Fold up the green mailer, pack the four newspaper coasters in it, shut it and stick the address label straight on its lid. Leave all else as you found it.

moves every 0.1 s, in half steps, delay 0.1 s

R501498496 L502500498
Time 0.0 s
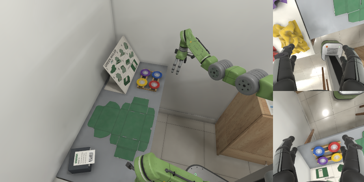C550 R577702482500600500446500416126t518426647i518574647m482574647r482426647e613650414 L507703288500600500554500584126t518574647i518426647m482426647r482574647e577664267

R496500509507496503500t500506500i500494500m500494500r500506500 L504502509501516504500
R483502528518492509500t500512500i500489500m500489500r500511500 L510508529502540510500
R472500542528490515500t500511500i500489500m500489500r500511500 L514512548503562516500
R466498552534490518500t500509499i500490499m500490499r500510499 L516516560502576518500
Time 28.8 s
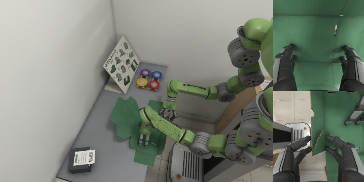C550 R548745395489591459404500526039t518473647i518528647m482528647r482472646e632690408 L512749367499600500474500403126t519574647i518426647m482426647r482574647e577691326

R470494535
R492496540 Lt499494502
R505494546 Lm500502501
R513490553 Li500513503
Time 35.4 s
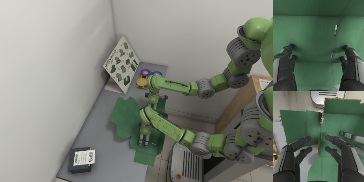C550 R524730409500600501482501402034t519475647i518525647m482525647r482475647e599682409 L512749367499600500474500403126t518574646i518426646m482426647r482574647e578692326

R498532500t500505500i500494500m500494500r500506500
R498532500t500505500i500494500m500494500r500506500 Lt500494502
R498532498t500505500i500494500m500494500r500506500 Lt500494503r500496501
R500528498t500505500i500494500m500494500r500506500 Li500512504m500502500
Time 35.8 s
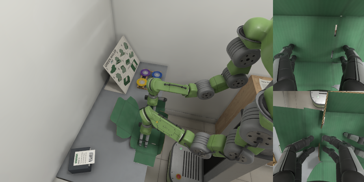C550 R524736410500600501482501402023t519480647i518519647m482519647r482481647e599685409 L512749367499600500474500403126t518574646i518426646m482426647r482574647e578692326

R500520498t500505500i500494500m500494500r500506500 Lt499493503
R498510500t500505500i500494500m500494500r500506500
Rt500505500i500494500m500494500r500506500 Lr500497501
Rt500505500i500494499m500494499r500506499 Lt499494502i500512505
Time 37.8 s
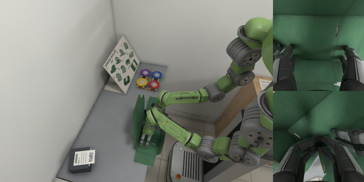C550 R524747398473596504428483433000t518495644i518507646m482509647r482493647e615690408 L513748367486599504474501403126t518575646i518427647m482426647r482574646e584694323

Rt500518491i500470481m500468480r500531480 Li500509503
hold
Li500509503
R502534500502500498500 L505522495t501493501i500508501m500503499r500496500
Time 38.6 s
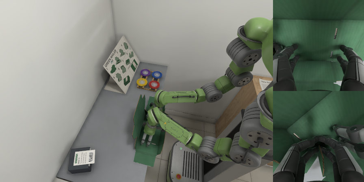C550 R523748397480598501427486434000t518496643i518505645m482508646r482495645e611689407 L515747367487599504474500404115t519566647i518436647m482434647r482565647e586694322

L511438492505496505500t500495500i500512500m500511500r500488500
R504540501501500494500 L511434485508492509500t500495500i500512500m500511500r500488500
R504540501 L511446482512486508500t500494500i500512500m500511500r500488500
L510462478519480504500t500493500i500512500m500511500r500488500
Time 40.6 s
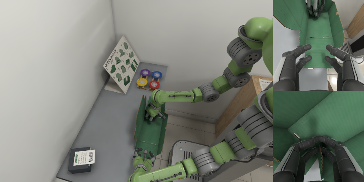C550 R523748397488599499426490433000t518496643i518505644m482507646r482495645e606688407 L508737331518569571596504472039t518527647i518472647m482473647r482527647e572685307

L435534519490496500500
L441528520490496502500
L459520531
L480512541
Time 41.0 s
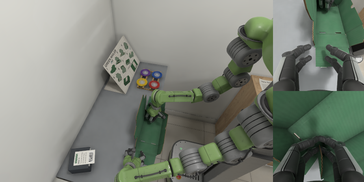C550 R523748397488599499426491433000t518496643i518505644m482507646r482495645e606688407 L496743333519572567596500473040t518528647i518472647m482473646r482527647e558683306

L502508551
L517504552498500502500
L531504531496500503500
L539504502494500501500
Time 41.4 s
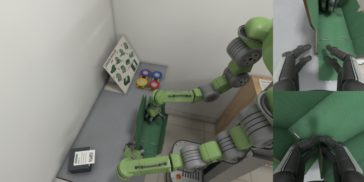C550 R523749397488599499426491433000t518496643i518505644m482507646r482495645e606688407 L496744343518573566596500474040t518528647i518472647m482473646r482527647e559684310

L549504488490500502500
L554504487485500505500
L554506505474498511500
L548504525465496519500i500503500e596522519
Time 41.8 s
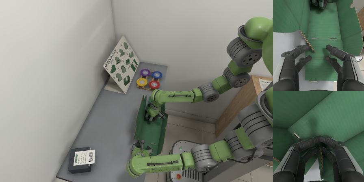C550 R523749397488599499426491433000t518496643i518505644m482507646r482495645e606688407 L508744341514580558597502474042t518528647i518470647m482473646r482527647e573688311

Re506510499 L541502541462494526500i500504500e595524515
L531502551464492532500i500504499
L520500557471486537500
L508498560477480539500
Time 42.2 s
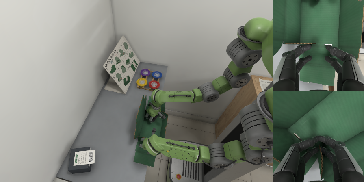C550 R523749397488599499426490433000t518496643i518505644m482507646r482495645e606689407 L516744350492594534596516478039t518528647i518473647m482473646r482527647e594692314

L494500560481472538500
L481500559487470535500
L479500545491476526500
L481502528495484513500i500499501
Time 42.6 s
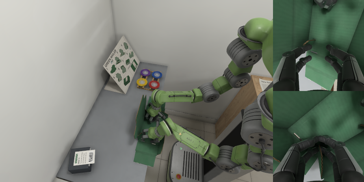C550 R523748397488599499426490433000t518496643i518505644m482507646r482495645e606689407 L516743360464592518592538491037t518528647i518474646m482472646r482527647e603693311

L495504503500498500500i500498501
L508506478505514487500
L510508451516528468500i500498501
L505508434525534454500
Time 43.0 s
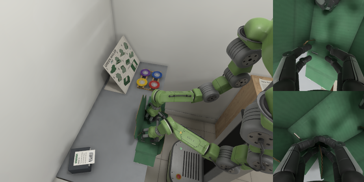C550 R523748397488599499426490433000t518496643i518505644m482507646r482495645e606689407 L516744359465592519593537491038t518528647i518473647m482472646r482527647e604693310

L487508427533532450500i500498500
L472506422533526452500i500499500
L473500409525516462500i500500499
L489496404515508474500
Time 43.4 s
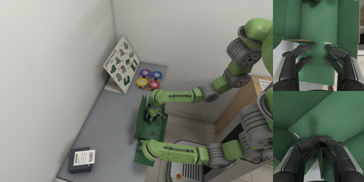C550 R523748397488599499426490434000t518496643i518505644m482507646r482495645e606689407 L516744346499591542597511477040t518528647i518472647m482472646r482527647e592692314

L517498421505504485500
L547500441500502492500
L594506452
Re506506499 L630510459e613504522
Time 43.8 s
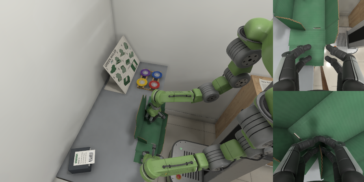C550 R523749397488599499426491433000t518496643i518505644m482507646r482495645e606689407 L522743328511587549597502474040t518528647i518472646m482472646r482527647e588689312

L621512473
L586512491499502496500
L549508523
L518506549
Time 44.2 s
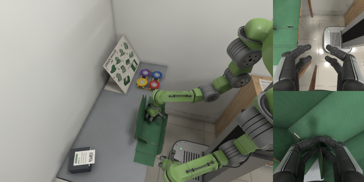C550 R523748397488599499426490434000t518496643i518505644m482507646r482495645e606688407 L544745323511587549597502474040t518528647i518472646m482472646r482527647e609689317

L467504550496500499500
L422500538494500501500
L418492537492500502500
L437484541490500502500
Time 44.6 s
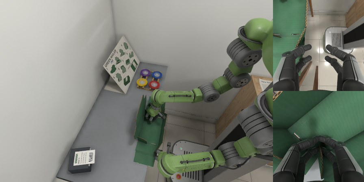C550 R523748397488599499426490434000t518496643i518505644m482507646r482495645e606688407 L538745333512588545596501474038t518528647i518473646m482472646r482527647e607689315

L462482546492500502500
L480484551i500498501
L497492554
L506498552500500500500
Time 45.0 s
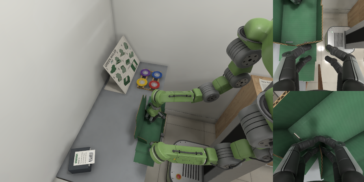C550 R523748397488599499426490433000t518496643i518505644m482507646r482495645e606688407 L531742341511591541596500474039t518528647i518473646m482472646r482527647e600689313

L519506545
L530512539
L533518530
L531520520
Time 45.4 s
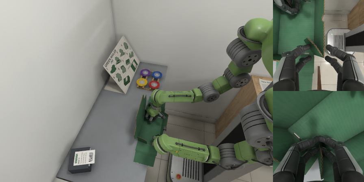C550 R523748397488599499426490433000t518496643i518505644m482507646r482495645e606688407 L537742352511591541596500474041t518528647i518471647m482472646r482527647e604689313

L517514511
L503506504
Li500501500
hold
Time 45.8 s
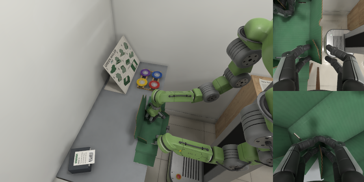C550 R523748397488599499426490433000t518496643i518505644m482507646r482495645e606688407 L541744353511591541596501474041t518528647i518471647m482471646r482527647e608689311

L491504504
L466502505
L442498504
L440496496i500501499
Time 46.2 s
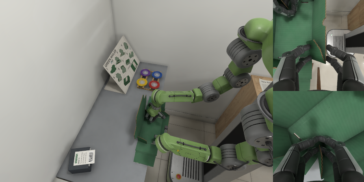C550 R523748397488599499426490434000t518496643i518505644m482507646r482495645e606688407 L537744354511590541596500473040t518528647i518472647m482472646r482527647e606690312

L454496487
L470496473
L478496460
L481494447
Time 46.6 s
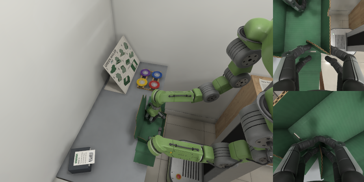C550 R523748397488599499426490433000t518496643i518505644m482507646r482495645e606688407 L529743350511590541596500473041t518529647i518472646m482472646r482527647e598689314

L484488442498502502500t500498499
L484476460497512507500
L485464485492528512500
L480450500488550523500
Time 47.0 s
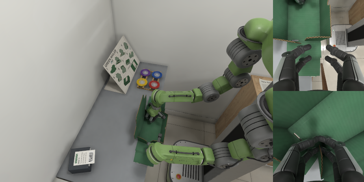C550 R523748397488599499426490433000t518496643i518505644m482507646r482495645e606688407 L526738339510591540594504467039t518527646i518473646m482472646r482527647e596688314

L475446505486568529500
L474462511485574528500
L473480518484574522500
L473492530482582520500
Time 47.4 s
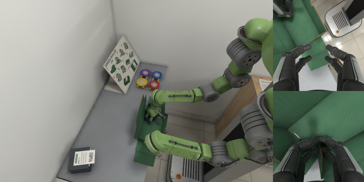C550 R523748397488599499426490434000t518496643i518505644m482507646r482495645e606688407 L522729340507596526565515426039t518527646i518473646m482472646r482527647e592686314

L474496542479590518500
L477498549479592518500
L480498551481586516500e478496523
L486500542486568511500e488494519
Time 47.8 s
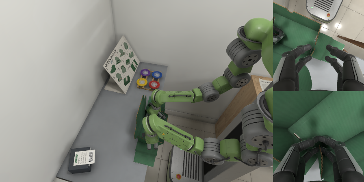C550 R523749397488599499426490433000t518496643i518505644m482507646r482495645e606688407 L518727348503600507503507400039t518527646i518473646m482472646r482527647e584687318

Re504506499 L489502529491546508500e491504514
L493502516496522503500
L493500506498506500500
hold
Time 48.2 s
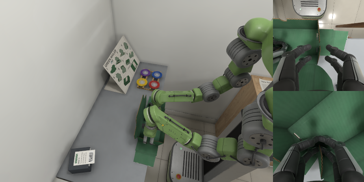C550 R523748397488599499426490433000t518496643i518505644m482507646r482495645e606688407 L516727353500600500474500403039t518527646i518473646m482472646r482527647e582687321

L496504501500500500500
hold
hold
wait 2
L492504502
